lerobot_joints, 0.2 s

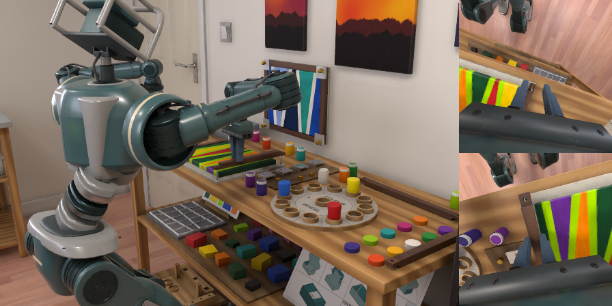R joints 104 19 -103 97 103 -80 83, 434 -32 71, -1 1 -100, 14 99 0, 19. L joints 113 74 -100 126 102 -96 52, 347 299 123, 0 0 -100, 1 100 0, 30. Torso joints 262. Base. Camera -551 -1158 541, 62 73 -29, 76 -65 -3
{"right_j1.pos": 104.3, "right_j2.pos": 19.5, "right_j3.pos": -103.5, "right_j4.pos": 97.0, "right_j5.pos": 103.4, "right_j6.pos": -79.9, "right_j7.pos": 82.6, "right_grip.pos": 17, "left_j1.pos": 112.6, "left_j2.pos": 73.8, "left_j3.pos": -99.6, "left_j4.pos": 125.6, "left_j5.pos": 102.4, "left_j6.pos": -96.5, "left_j7.pos": 51.6, "left_grip.pos": 27, "t1.pos": 261.7, "forward.pos": 0.0, "left.pos": 0.0, "turn_left.pos": 0.0}

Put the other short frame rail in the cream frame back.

{"right_j1.pos": 103.4, "right_j2.pos": 19.4, "right_j3.pos": -104.0, "right_j4.pos": 97.2, "right_j5.pos": 102.3, "right_j6.pos": -79.1, "right_j7.pos": 82.8, "right_grip.pos": 0, "left_j1.pos": 112.6, "left_j2.pos": 73.8, "left_j3.pos": -99.6, "left_j4.pos": 125.6, "left_j5.pos": 102.4, "left_j6.pos": -96.4, "left_j7.pos": 51.5, "left_grip.pos": 27, "t1.pos": 261.7, "forward.pos": 0.0, "left.pos": 0.0, "turn_left.pos": 0.0}
